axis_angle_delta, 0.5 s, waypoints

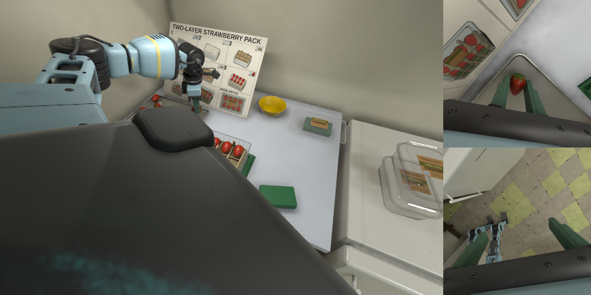R 331 -373 200, 0 0 -100, 0 -100 0, 110. L 421 627 40, 1 1 -100, -54 -84 -1, 26. Base. Head 53 50. Camera 124 62 527, 39 52 -76, 80 -60 0

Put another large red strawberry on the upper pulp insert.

right position: 0.0 0.0 0.0
left position: -1.9 -4.2 8.2; rotation: 0.03 0.01 1.00 13.9; gripper: 2.4
